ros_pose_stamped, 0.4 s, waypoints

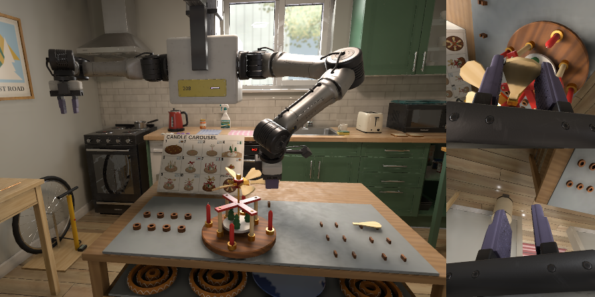R 340 -430 1287, 1 0 -100, -48 87 0, 28. L 391 300 1082, -50 2 -87, 87 7 -50, 41. Base. Camera 1160 301 1360, -95 -19 -23, -19 98 -1
right_pose: {position: {x: 0.3396, y: -0.4304, z: 1.2873}, orientation: {x: -0.250, y: 0.968, z: 0.001, w: 0.003}}
right_gripper: {position: 0.0280}
left_pose: {position: {x: 0.3910, y: 0.2996, z: 1.0819}, orientation: {x: -0.662, y: -0.704, z: 0.169, w: 0.195}}
left_gripper: {position: 0.0407}
base: {forward: 0.0000, left: 0.0000, turn_left: 0.000}

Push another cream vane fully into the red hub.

right_pose: {position: {x: 0.3399, y: -0.4303, z: 1.2874}, orientation: {x: -0.250, y: 0.968, z: 0.001, w: 0.003}}
left_pose: {position: {x: 0.3918, y: 0.2930, z: 1.0804}, orientation: {x: -0.662, y: -0.707, z: 0.164, w: 0.190}}
left_gripper: {position: 0.0306}
base: {forward: 0.0004, left: 0.0000, turn_left: 0.000}
